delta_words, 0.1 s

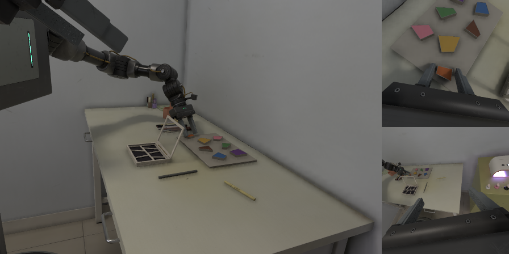R -123 4 363, 61 56 56, 67 1 -74, 110. L 20 387 1159, 42 83 -37, -67 1 -74, 48. Camera 420, 2 30 95, 100 -6 0

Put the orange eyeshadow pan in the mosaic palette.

R right 0 tipaway 0 L down 1 close 15
